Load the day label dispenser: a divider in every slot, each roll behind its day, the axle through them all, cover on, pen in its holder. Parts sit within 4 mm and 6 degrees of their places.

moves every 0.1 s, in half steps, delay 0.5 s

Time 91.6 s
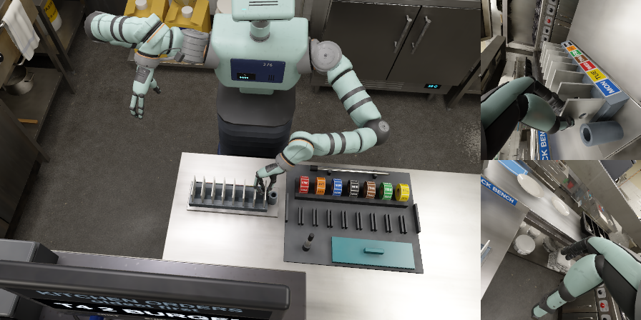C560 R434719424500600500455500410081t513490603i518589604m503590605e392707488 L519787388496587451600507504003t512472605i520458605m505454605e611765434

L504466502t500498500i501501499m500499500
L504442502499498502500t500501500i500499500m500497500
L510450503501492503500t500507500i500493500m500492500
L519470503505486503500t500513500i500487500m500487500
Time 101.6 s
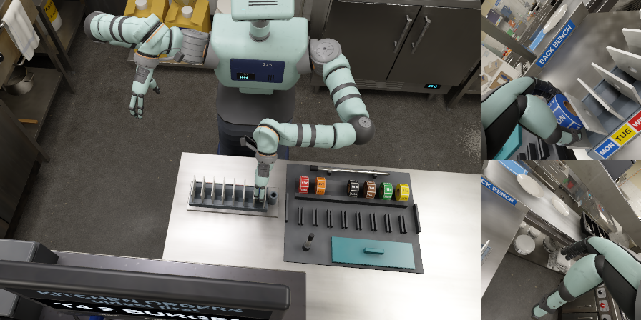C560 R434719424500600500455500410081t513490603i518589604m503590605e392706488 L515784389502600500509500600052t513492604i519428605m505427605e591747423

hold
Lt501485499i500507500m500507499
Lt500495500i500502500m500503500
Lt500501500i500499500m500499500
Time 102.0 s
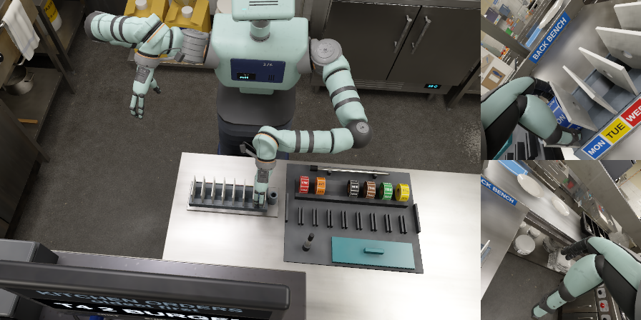C560 R434719424500600500455500410081t513490603i518589604m503590605e392706488 L516793389502600500509500600052t513492604i519428605m505427605e591753423

Lt500501500i500499500m500499500
Lt500502500i500498500m500498500
Lt500502500i500498500m500498500
Lt500507500i500494500m500494500
Lt500507500i500494500
Lm500497500
hold
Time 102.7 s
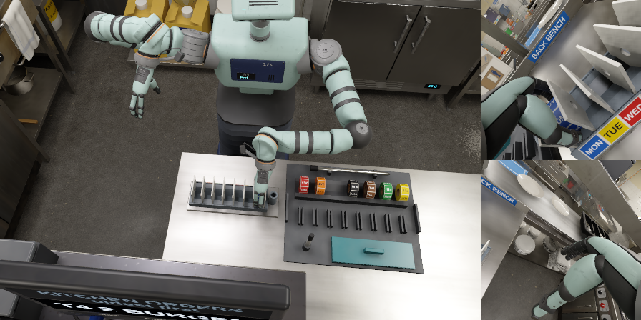C560 R434719424500600500455500410081t513490603i518589604m503590605e392706488 L515795389502600500509500600055t512494605i520426605m505426605e591754423

L501492503
L501466503
L504438502
L508428502
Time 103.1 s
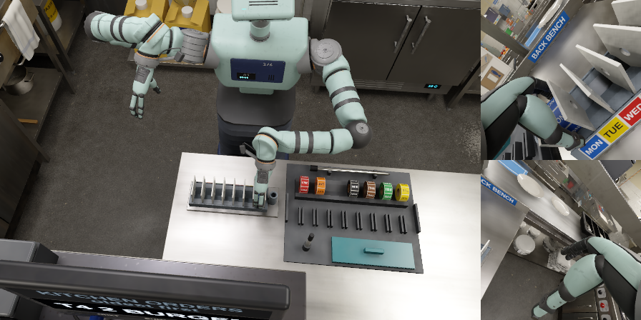C560 R434719424500600500455500410081t513490603i518589604m503590605e392706488 L515795389502600500509500600068t512500605i520419605m505420605e591754423

L519432503i500502500
L548456503
L578480503e567500522
L596494503e582510532
L603498502502498501500e591508542
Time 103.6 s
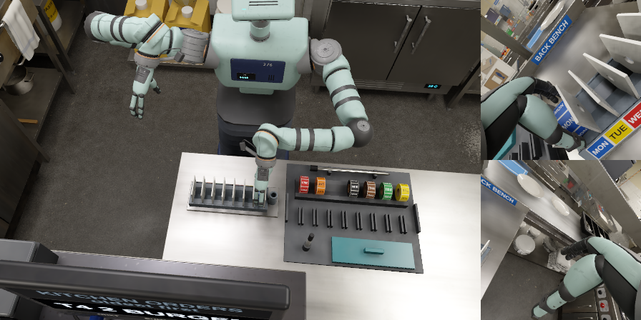C560 R434719424500600500455500410081t513490603i518589604m503590605e392706488 L515790389502600500509500600069t512501605i520419605m505420605e591749423

L605498503e589506550
L604496505500500500500
L604496505
L604498505
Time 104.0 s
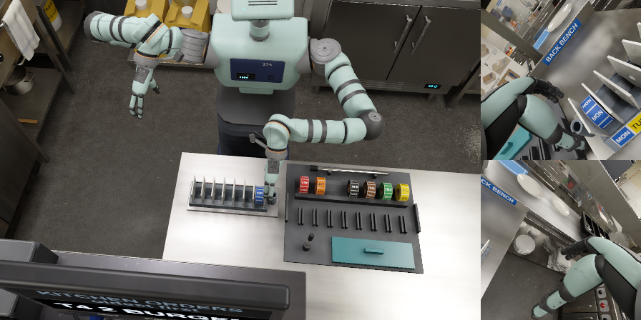C560 R434719424500600500455500410081t513490603i518589604m503590605e392706488 L525778389502600499509500600068t512501605i519421605m505420605e600744425

L603498502
L603498502
L603498502500498500500
L602498504
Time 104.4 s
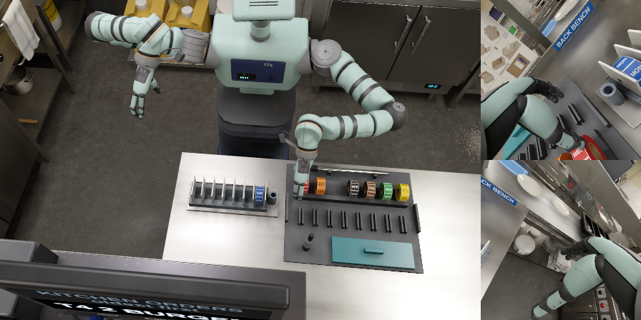C560 R434719424500600500455500410081t513490603i518589604m503590605e392707488 L545779389501600500509500600068t512501605i519421605m505420605e620745437

L602498504
L602496504
L602496504502500501500
L602498504
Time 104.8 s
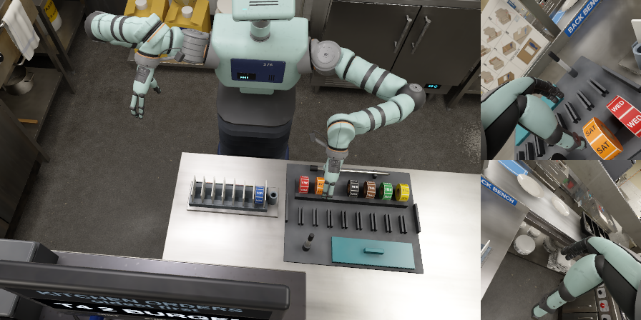C560 R434719424500600500455500410081t513490603i518589604m503590605e392707488 L571779390501600500509500600068t512501605i519421605m505420605e636742454

L604498505
L604498505
L602504504
L597510504
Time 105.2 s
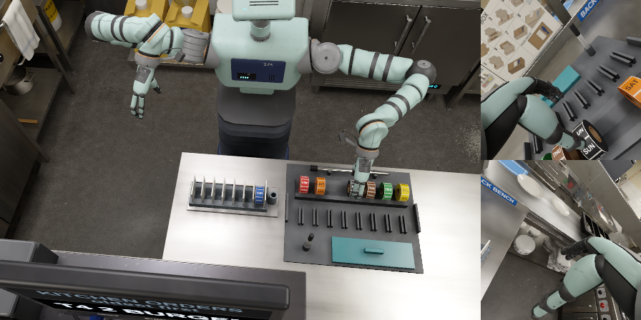C560 R434719424500600500455500410081t513490603i518589604m503590605e392707487 L591779391501600500508500600068t512501605i519421605m505420605e644734471

L580520504
L559524504
L530516503
L508502502
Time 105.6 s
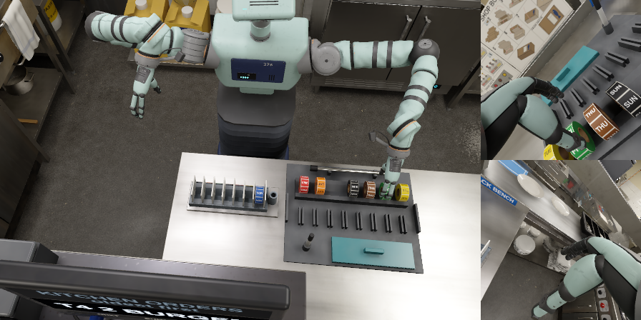C560 R434719424500600500455500410081t513490603i518589604m503590605e392707487 L617779392500600500508500600068t512501605i519421605m505420605e645725484

hold
hold
hold
hold
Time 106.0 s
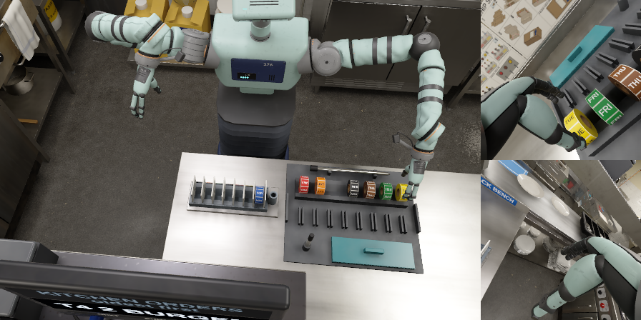C560 R434719424500600500455500410081t513490603i518589604m503590605e392707487 L635783392500600500508500600068t512501605i519421605m505420605e644722487

hold
L496498503
hold
hold
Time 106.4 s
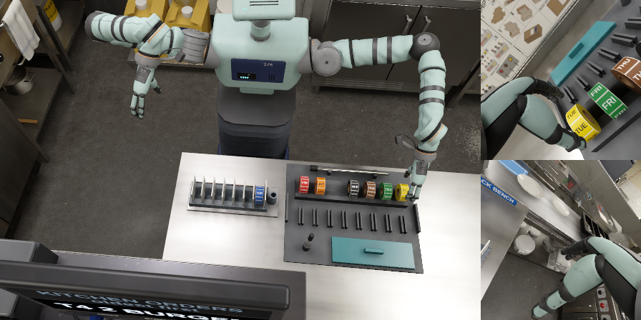C560 R434719424500600500455500410081t513490603i518589604m503590605e392707487 L636784392500600500508500600068t512501605i519421605m505420605e644722486

hold
L498518504
L500540504t500498500i501502500m500503500
L501548503t500497500i500501500m500502500
L501544503t501490500i500504500m500505500
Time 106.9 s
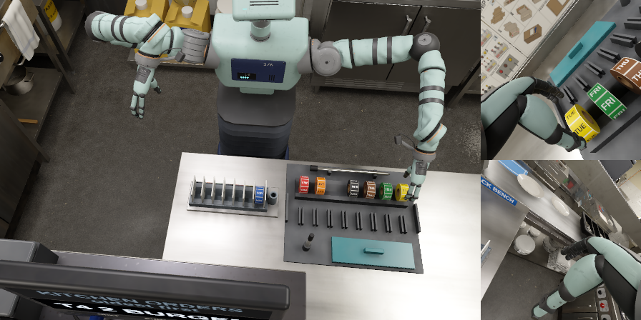C560 R434719424500600500455500410081t513490603i518589604m503590605e392707487 L635784392500600500508500600068t512501605i519421605m505420605e644722486

L498526504t500499500i500501500m500501500
Lt500493500i500505500m500505500
Lt500503500i500499500m500499500
Lt500499500i500502500m500502500
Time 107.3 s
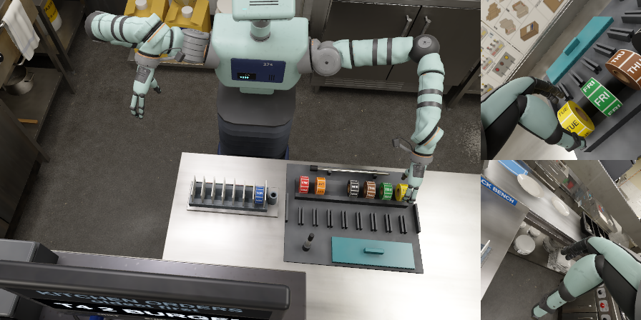C560 R434719424500600500455500410081t513490603i518589604m503590605e392707487 L635790393500600500508500600066t512500605i520422605m505421605e645724486

Lt500501500i500505500m500505500
Lt500501500i500504500m500505500
Li501500500m500502500
Lt500492500i500502500m500502500
Lt501484499i499506500m500506499
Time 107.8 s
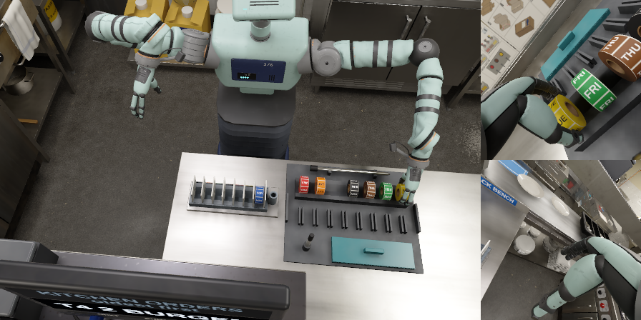C560 R434719424500600500455500410081t513490603i518589604m503590605e392707487 L635795393500600500508500600057t513495605i520425605m505425605e645727485

Lt501478498i499510500m500510499
Lt501481498m500510498
Lt501480497i499512499m500512498
hold
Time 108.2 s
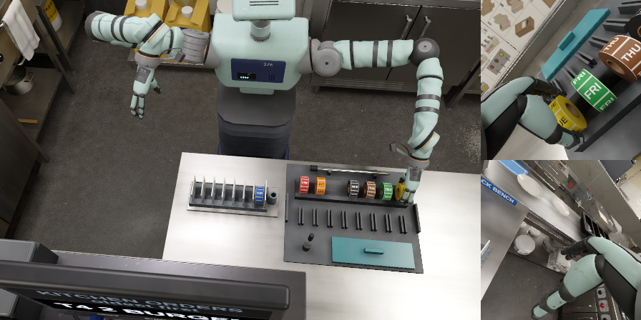C560 R434719424500600500455500410081t513490603i518589604m503590605e392707487 L635795393500600500508499600056t513497605i520427605m505428605e645727484

hold
L499466502
L499432502
L495410502
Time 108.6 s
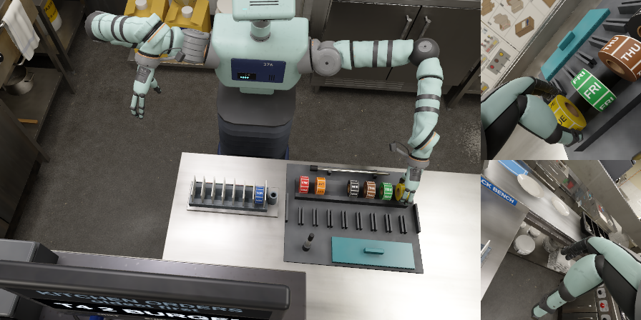C560 R434719424500600500455500410081t513490603i518589604m503590605e392707487 L635795393500600501508499600052t513493605i520428606m505428605e645727485

L483404502499500502500
L453426502
L423458500500500504500
L403482499502500505500t500478498i500510499
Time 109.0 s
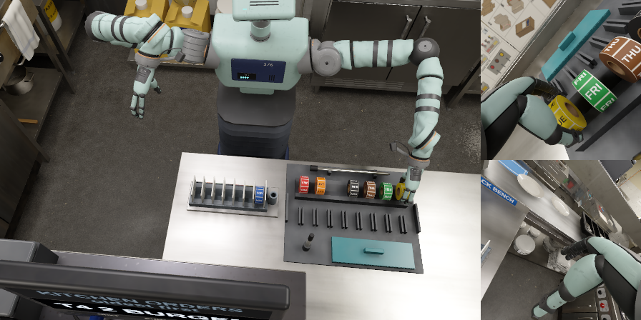C560 R434719424500600500455500410081t513490603i518589604m503590605e392707487 L635793393500600501508499600052t513494604i520429605m505429605e645725485

L394494498501500507500
L392498499501500507500
L393496502501500507500
L391498501499500506500
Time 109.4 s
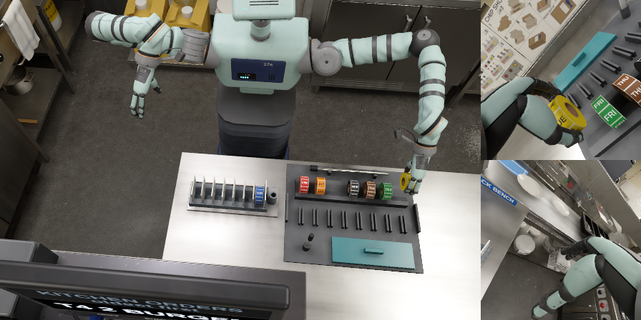C560 R434719424500600500455500410081t513490603i518589604m503590605e392707487 L633776393499600500508500600052t513494604i520429605m505429605e644720488

L391498501499500506500e486544432
L391498501501500507500
L391498501501500507500
L394498500501500507500
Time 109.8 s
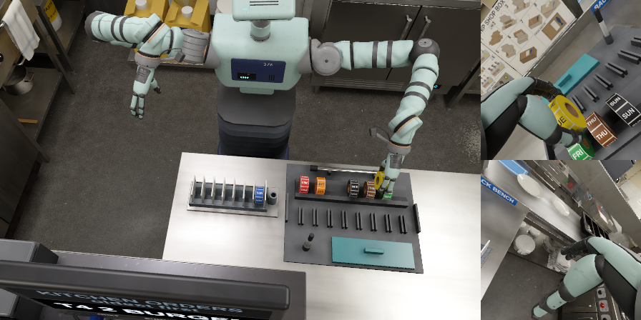C560 R434719424500600500455500410081t513490603i518589604m503590605e392707487 L608773392495600501508499600052t512494605i520429605m505429605e645727481

L392498499501500507500
L392498499501500507500
L393498502501500507500
L393498502499500506500
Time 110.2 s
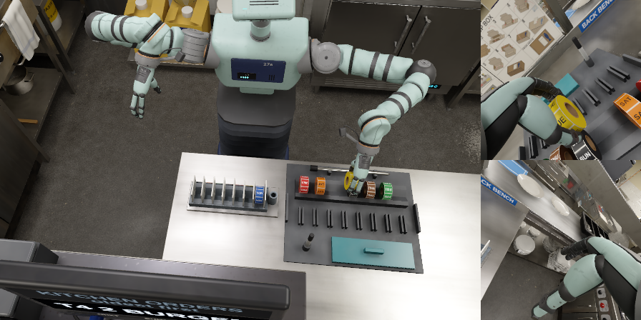C560 R434719424500600500455500410081t513490603i518589604m503590605e392706487 L587773391491600501508500600052t512494605i520429605m505429605e642736467

L393498502499500506500
L394498500501500507500
L394498500501500507500t502478497
L393498502501500507500
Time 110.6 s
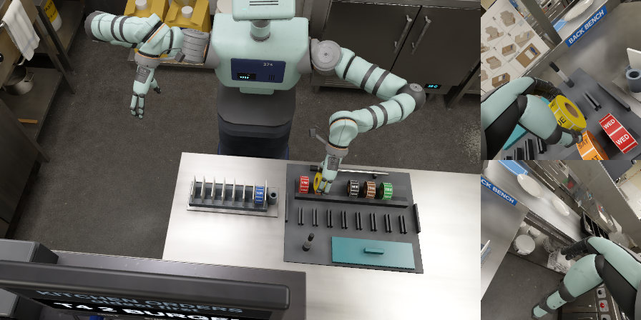C560 R434719424500600500455500410081t513490603i518589604m503590605e392706487 L560774390486599502508499600052t512494605i520429605m505429605e632743449

L397498502499500506500
L411498501499500506500
L432498500499500506500
L463498501
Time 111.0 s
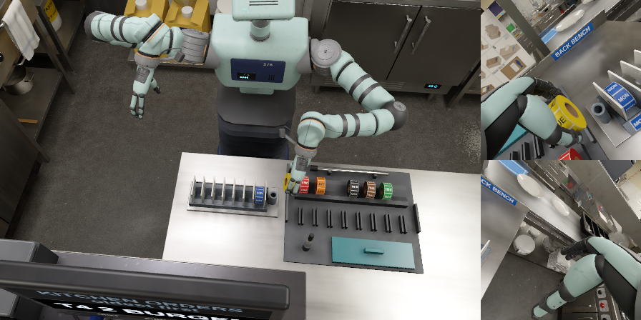C560 R434719424500600500455500410081t513490603i518589604m503590605e392706488 L536774390482598502507499600052t512494605i520429605m505429605e616745434

hold
L504496502
hold
hold
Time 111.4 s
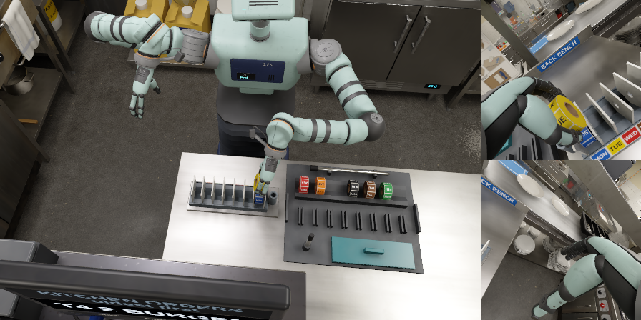C560 R434719424500600500455500410081t513490603i518589604m503590605e392706488 L515774389478598502507499600052t513493604i520429605m505429605e597745424

hold
L504496502
L505496503
hold
